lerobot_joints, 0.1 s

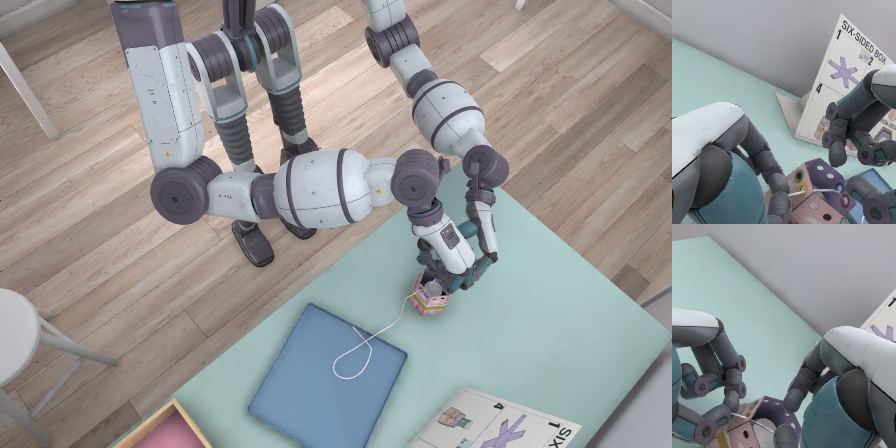R joints 42 18 -45 101 7 -85 37, 698 -20 914, 5 -13 -99, 99 12 4, 4, tips 24 40 133, 27 76 135, 9 54 93. L joints 20 14 -14 89 65 -45 25, 693 25 863, 1 -91 -42, -100 -5 8, 0, tips 24 -49 134, 28 -64 135, 9 -56 78. Torso joints 561. Base. Camera 880 -490 1932, -34 32 -88, 60 80 6
{"right_j1.pos": 42.2, "right_j2.pos": 18.4, "right_j3.pos": -45.1, "right_j4.pos": 101.0, "right_j5.pos": 7.3, "right_j6.pos": -84.9, "right_j7.pos": 36.6, "right_grip.pos": 4, "right_thumb_x.pos": 24.4, "right_thumb_y.pos": 40.2, "right_thumb_z.pos": 133.3, "right_index_x.pos": 26.7, "right_index_y.pos": 75.9, "right_index_z.pos": 135.2, "right_middle_x.pos": 8.8, "right_middle_y.pos": 54.0, "right_middle_z.pos": 92.8, "left_j1.pos": 20.5, "left_j2.pos": 14.3, "left_j3.pos": -14.1, "left_j4.pos": 89.1, "left_j5.pos": 64.8, "left_j6.pos": -45.5, "left_j7.pos": 24.8, "left_grip.pos": 0, "left_thumb_x.pos": 24.4, "left_thumb_y.pos": -49.2, "left_thumb_z.pos": 133.6, "left_index_x.pos": 27.9, "left_index_y.pos": -63.9, "left_index_z.pos": 135.5, "left_middle_x.pos": 8.8, "left_middle_y.pos": -56.2, "left_middle_z.pos": 78.3, "t1.pos": 561.4, "forward.pos": 0.0, "left.pos": 0.0, "turn_left.pos": 0.0}

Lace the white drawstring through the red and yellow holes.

{"right_j1.pos": 40.2, "right_j2.pos": 21.3, "right_j3.pos": -41.2, "right_j4.pos": 102.3, "right_j5.pos": 14.1, "right_j6.pos": -79.7, "right_j7.pos": 36.7, "right_grip.pos": 4, "right_thumb_x.pos": 24.5, "right_thumb_y.pos": 40.3, "right_thumb_z.pos": 133.3, "right_index_x.pos": 26.8, "right_index_y.pos": 76.2, "right_index_z.pos": 135.2, "right_middle_x.pos": 8.8, "right_middle_y.pos": 54.0, "right_middle_z.pos": 92.9, "left_j1.pos": 20.8, "left_j2.pos": 16.1, "left_j3.pos": -15.1, "left_j4.pos": 92.1, "left_j5.pos": 56.4, "left_j6.pos": -47.3, "left_j7.pos": 29.6, "left_grip.pos": 0, "left_thumb_x.pos": 25.2, "left_thumb_y.pos": -58.9, "left_thumb_z.pos": 128.4, "left_index_x.pos": 29.8, "left_index_y.pos": -54.0, "left_index_z.pos": 129.5, "left_middle_x.pos": 8.8, "left_middle_y.pos": -56.2, "left_middle_z.pos": 78.2, "t1.pos": 561.4, "forward.pos": -0.1, "left.pos": 0.0, "turn_left.pos": 0.0}
